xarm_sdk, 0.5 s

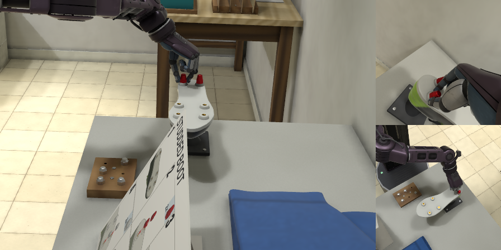R 594 42 967, 0 0 -100, 100 1 0, 4, tips 13 27 105, 14 50 105, 5 37 60, -8 33 54, -18 33 48. Base. Camera 583 -1344 1499, 2 90 -43, 100 0 4
arm.set_servo_cartesian([594.3, 42.1, 966.7, -180.0, 0.1, 90.5])
arm.set_gripper_position(40)
arm.move_thumb(13.2, 27.0, 105.1)
arm.move_index(13.7, 49.7, 105.4)
arm.move_middle(5.1, 37.1, 59.9)
arm.move_ring(-8.0, 33.0, 54.5)
arm.move_little(-17.6, 33.2, 48.4)
base.move(0.0, 0.0, 0.0)

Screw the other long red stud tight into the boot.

arm.set_servo_cartesian([594.1, 42.6, 966.8, -180.0, 0.1, 90.5])
arm.set_gripper_position(111)
arm.move_thumb(8.1, 23.7, 104.8)
arm.move_index(17.4, 54.2, 105.0)
arm.move_middle(5.1, 37.0, 59.9)
arm.move_ring(-8.1, 33.1, 54.2)
arm.move_little(-17.3, 33.2, 47.9)
base.move(-0.2, -0.1, 0.0)
